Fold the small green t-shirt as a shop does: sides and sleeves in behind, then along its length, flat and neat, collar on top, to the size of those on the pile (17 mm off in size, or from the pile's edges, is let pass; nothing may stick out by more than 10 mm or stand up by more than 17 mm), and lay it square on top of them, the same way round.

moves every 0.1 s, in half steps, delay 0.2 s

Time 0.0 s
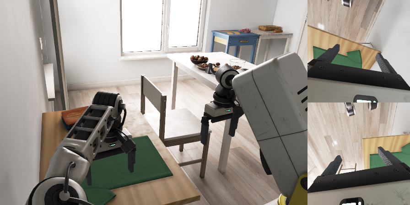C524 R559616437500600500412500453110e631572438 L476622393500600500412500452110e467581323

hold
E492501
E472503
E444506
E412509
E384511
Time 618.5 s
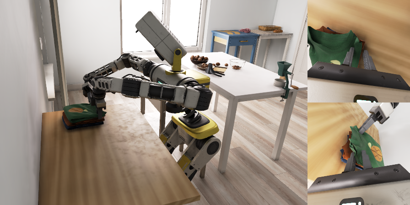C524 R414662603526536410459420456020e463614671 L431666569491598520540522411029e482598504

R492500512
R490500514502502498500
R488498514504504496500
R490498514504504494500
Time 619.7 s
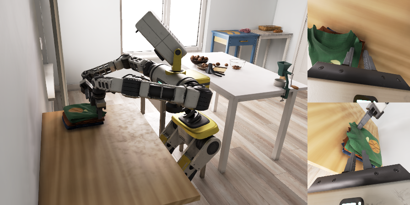C524 R408659611524537410455423456020e462615670 L431666569491598520540522411029e482598504

hold
hold
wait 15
L500494500
L502486498
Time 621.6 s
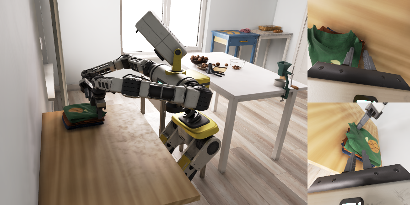C524 R408659611524537410454423456020e462615670 L431666569491598520540522411029e482598504

L502480498
L500476498
L500476498502498500500
L502476496506494500500
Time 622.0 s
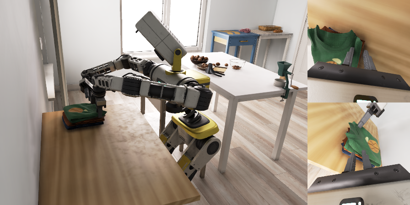C524 R408659611524537410454423456020e462615670 L432662568491598520540522411029e483595503

L500476492512486500500
L496474490516478499497
L492474488520474499500
L490476484520474501500
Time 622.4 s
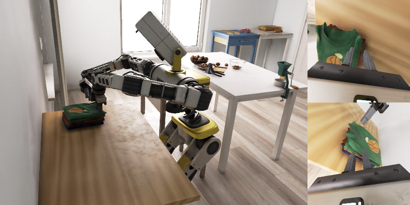C524 R408659611524537410454423456020e462615670 L431657567489596526549528417026e484593498

L485476480520474501500
L481476479522474501495
L479480475522474499500
L479482471520474499500
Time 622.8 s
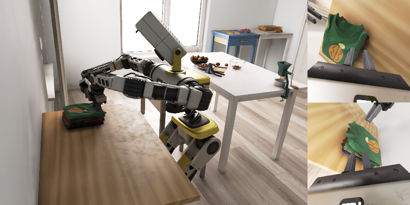C524 R408659611524537410454423456020e462615670 L428651563481590538563541434021e486592488

L477482471518476499500
L475482471518478501497e513498470
L473486473516480501500
L475488473514482500500
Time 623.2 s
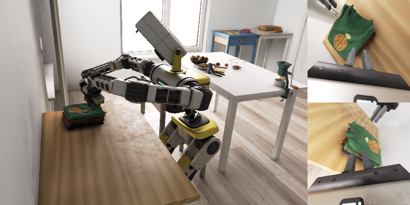C524 R408659611524537410454423456020e462615670 L423647556473584547574549454018e489593480

L477490475512484500500
L481492479510486500500
L490496488506492500500
hold
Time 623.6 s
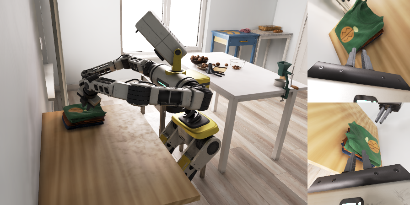C524 R408659611524537410454423456020e462615670 L418645551467579551579553469018e491594476

hold
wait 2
R494496496506504496500 L498502502502494498500
R488492494510510492500 L494504502504488494500
R486490494512512490500 L492504502504486490500
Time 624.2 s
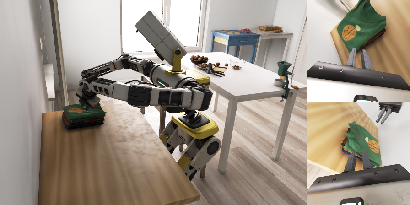C524 R408659611524537410453424455020e462615670 L418645550466579551580553470018e491594476

R484490495514514488500 L490506502506484490500
R482488491516514488500 L490506502506482488500
R482486489516516486497 L490508502506480486497
R480490489517518483500 L488508502508478486500
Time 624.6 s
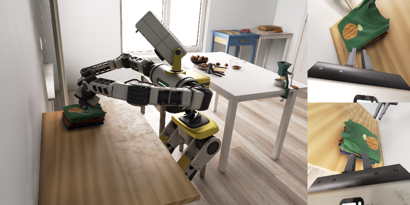C524 R404656610519544412443433453020e462614670 L416646551466579551586548482018e490594478

R480490489519518483500 L488508502508476486500
R478490487519520483500 L486508502508476486500
R478492487519520481500 L486508504508476486500
R478496485519520481500 L486510504507476484500
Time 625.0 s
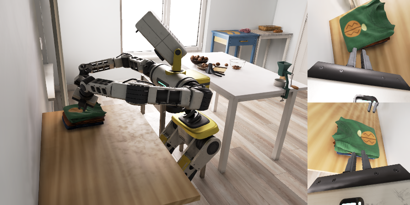C524 R400654607514554417429447454017e461614670 L413648552467581549592538500015e488595482

R480500485519520481500 L486508504507476484500
R480500485519520481500 L486508502507474484500
R480500485521520481500 L488508502507474484500
R481500483519520481500 L488510502508476486500
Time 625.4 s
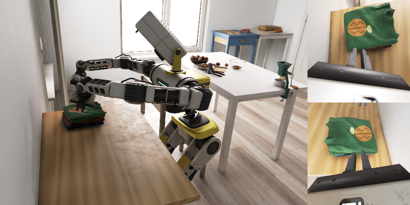C524 R395653604510564424416465459017e458617667 L410649553468582548595526519015e486596486

R483500483519518483500 L488508504508478486500
R483502483517518483500e475506477 L486506502508478486500
R483502483517518483497e477502477 L488508502506480488500
R485502482516516486500 L490508502506482488500
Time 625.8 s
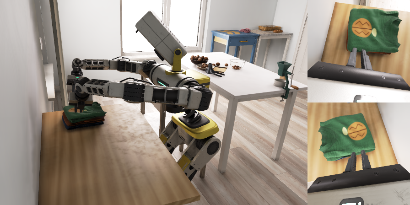C524 R391653600509574433407482468017e452620662 L407651553469583547592513538015e485597490

R488502484514514488500 L492506504506482488500
R490502486512512490500 L492506502504484490500
R492500488510510492500 L492504502504488494500
R496500492 L496502500502494496500
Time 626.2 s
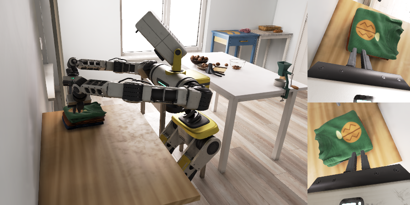C524 R388654597510580441403496478014e447621657 L405653554470584546586503551015e484598493

R498500498502500498500
R500500500502500500500 L500500500
hold
hold
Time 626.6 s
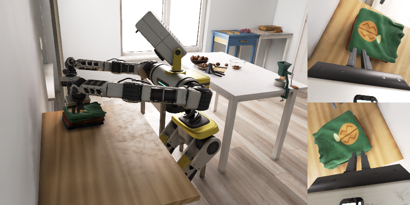C524 R387654595511582444402500481014e446621655 L405653554471584546584500554015e483599494

R516500503500498500500 L496498504502498502500
R534498505 L492498508504498504500
R544496505498496500500 L490498512506500504500
R550496502 L486498512506500504500
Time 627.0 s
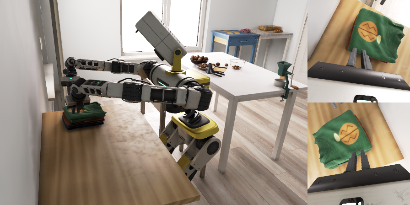C524 R389654596511582444402500480014e448620658 L404653554469583546584500555015e483599494

R552498502500496498500 L486498514508500504500
R554498504500494498500 L486498514508500506500
R554498502500494500500 L486500514508500506500
R554498500500494500500 L486500514508500506500
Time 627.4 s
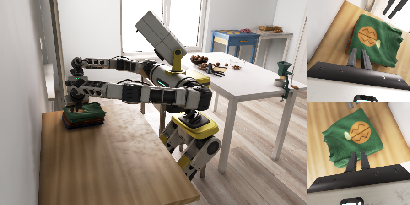C524 R400653596513582444403500477014e455616665 L401653557467580551584500555015e483602496

R550502498500494500500 L486502514508500506500
R546506499500492500500 L486504514506500504500
R542508499500492500500 L488506514504500504500
R536510497500494498500 L490508512504500504500
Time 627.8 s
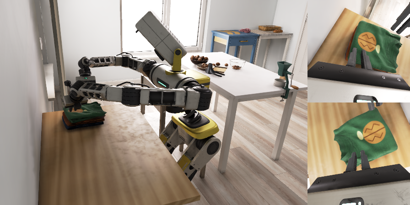C524 R412653596515582445404500473014e462611670 L398653561464575555584500555015e482605498

R530510497500494498500 L490510508504500504500
R524510497500494500500 L492510508504500502500
R512516500 L496514504
R502520500 L500522502
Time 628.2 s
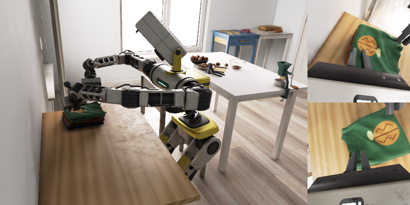C524 R419655596518582446405500468014e465609672 L396655563462572558584500555015e481608501

R500522500 L500524500
R500520500 L500522500
R500516500 L500520498500500500497
R500514500 L498516498
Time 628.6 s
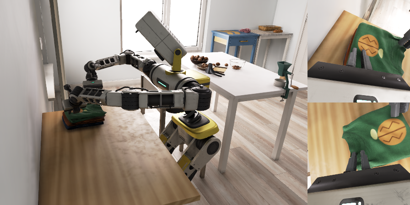C524 R420660596519582446405500467014e465609672 L396659563462572558584500555015e481611501

R498510502 L498510496
R498506504 L498508496
R498502506 L496506494
R498502506 L496502494
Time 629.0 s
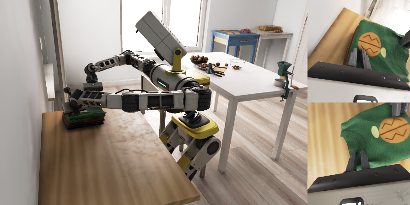C524 R420662596519582446406500467014e465609672 L395662563462572558584500555012e481613502

R498502504 L498502496500500500503
R498500504 L498504498
L498504498
hold
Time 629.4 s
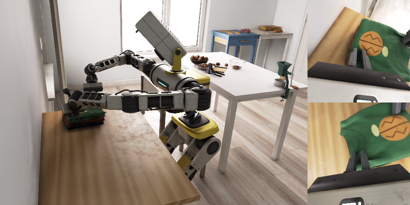C524 R420663597519582446405500467014e465609672 L395663562462572558584500555015e481614502

R500502500
R500500500
R500496500 L500496500
R500488500 L500488498
R498480500 L500478498
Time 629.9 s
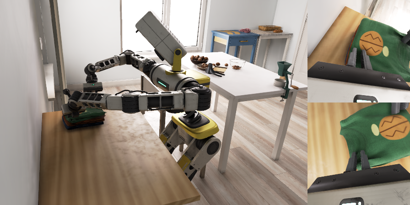C524 R420662597519582446405500467014e465609672 L395663562462572558584500555015e481614502

R496474502 L504470496500500500497
R488472506 L512466494
R478472509 L518468491
R472480507498502500500 L522478493496500498500
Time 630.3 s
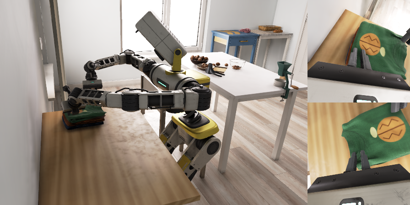C524 R419657598518582446405500467014e465608672 L396657561462572558584500555012e482609499

R468488505 L526488493492500494500e505464484
R462492507500504500500 L530492495490500492500e506464488
R456492507502506500500 L534492493490500492503e508462486
R454492507500506500500 L538490493488502492500
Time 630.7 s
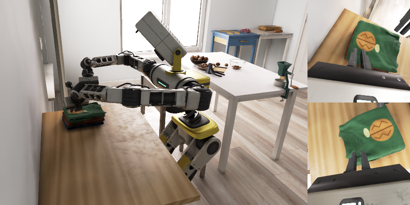C524 R411654600518582445405500469014e461612670 L401653559464576554584500555012e483602494

R454492507500506500500 L536490493488502492500
R458492507 L532492495490500492500
R466494505500504500500 L526494495492500494500
R482496503 L514496498494500496500
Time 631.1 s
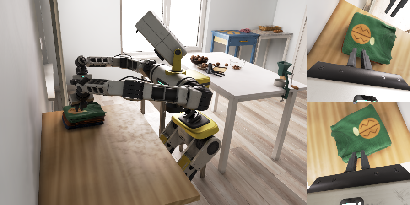C524 R402652601516582445404500473014e456616666 L409651558469582548584500555015e485594491

hold
hold
L500500500
R500502502
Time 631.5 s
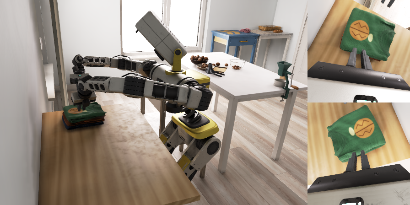C524 R399651602515582444403500474014e455617665 L411651558470584545584500555015e485592492

R502502510498498500500
R505504520494496498504
R509508526492496496500
R511510528490494496500
R511514530488494496500
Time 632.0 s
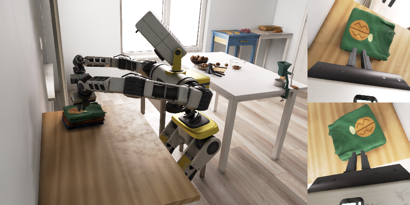C524 R400652605517580442404500472018e457616666 L411651558470584545584500555015e485592492

R513516528488494496504
R515520524488492496500
R515524520488492496500
R516528515488494494500
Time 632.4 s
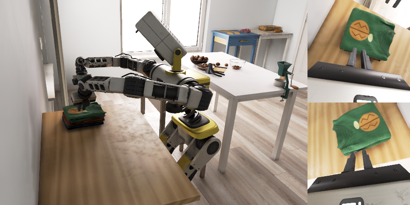C524 R403655611522574436405500468022e460614669 L411651558470584546584500555015e485592491

R518530509488492494500
R516532505488492494500
R516534501488494494500
R514530500490496496500
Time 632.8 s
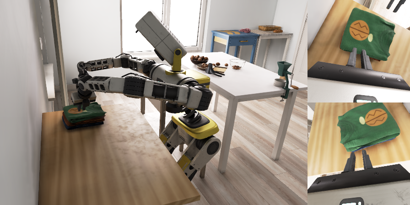C524 R406661613528567431407500462022e460615669 L411651558470584546584500555015e485592491

R510522494494496498500
R508516488
R508510486
R508504486
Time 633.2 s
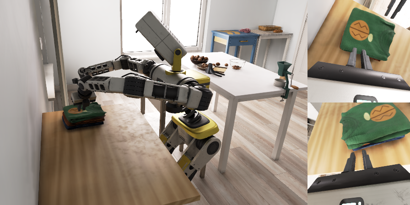C524 R409667613532562428409500459022e460617669 L411651558470584545584500555015e485592491

R508500488
R506500490
R506500490
R504500492
